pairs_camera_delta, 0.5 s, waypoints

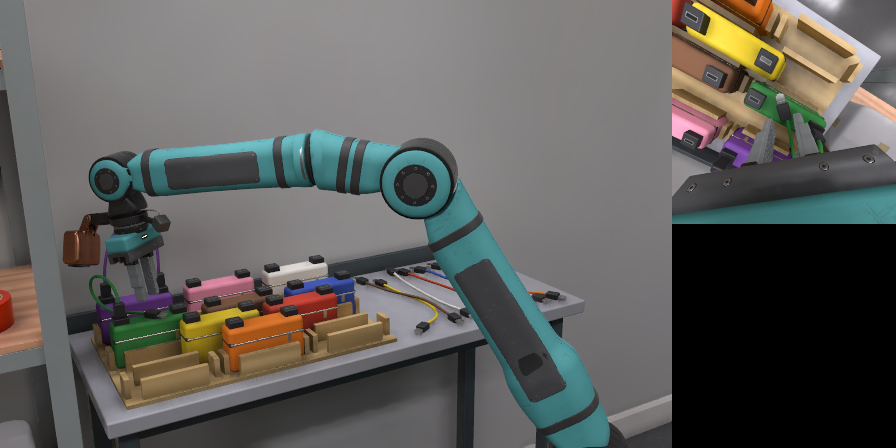R -357 127 1440, 18 96 22, -35 27 -90, 27. Base. Camera 645, -3 -96 -27

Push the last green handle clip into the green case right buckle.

position x=+2 y=+33 z=+9 rotation rx=-6.0 ry=+3.6 rz=-16.4 | base forward=+0 left=+0 turn_left=+0.0
